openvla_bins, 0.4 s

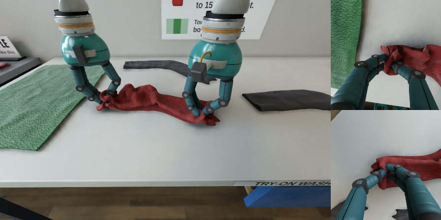R 86 -2 308, 0 77 64, -87 -32 39, 0, tips 0 -7 146, 12 7 147, -12 8 147. L -167 -37 351, -1 76 65, 98 -11 14, 2, tips 0 15 145, 12 -4 147, -12 -5 147. Base. Head 0 40. Camera 1047, 0 -77 -64

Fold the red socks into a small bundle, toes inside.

140 128 122 128 128 128 0 128 128 128 128 128 128 128 128 128 126 127 127 128 128 128 0 128 128 128 128 128 128 128 128 128 128 128 128 128 128
